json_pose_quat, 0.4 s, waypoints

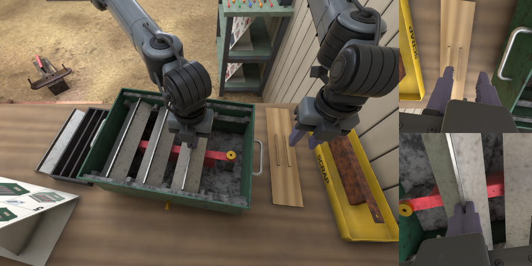R 307 -22 171, 0 1 -100, -8 -100 -1, 4. L 309 241 223, 1 0 -100, -9 -100 0, 34. Base. Camera 558 24 640, -51 -6 -86, -9 100 -1
{"right": {"position": [0.307, -0.022, 0.171], "rotation": [0.003, -0.999, 0.042, -0.001], "gripper": 0.004}, "left": {"position": [0.309, 0.241, 0.223], "rotation": [0.001, -0.999, 0.045, -0.003], "gripper": 0.034}, "base": [0.000, 0.000, 0.000]}

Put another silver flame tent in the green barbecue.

{"right": {"position": [0.308, -0.023, 0.165], "rotation": [0.002, -0.999, 0.042, -0.003], "gripper": 0.030}}
